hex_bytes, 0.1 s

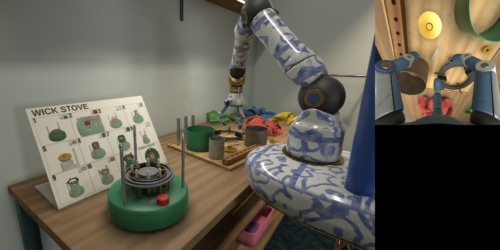R 225 273 1081, -1 100 0, -41 -1 91, 70, tips 0 -50 147, 36 21 144, -33 19 140. Base. Camera 394, 0 25 97, 100 -1 0

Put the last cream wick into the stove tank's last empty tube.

80980A826800800800A2E8008467BB7CD7E27DE82C7E6800800800800
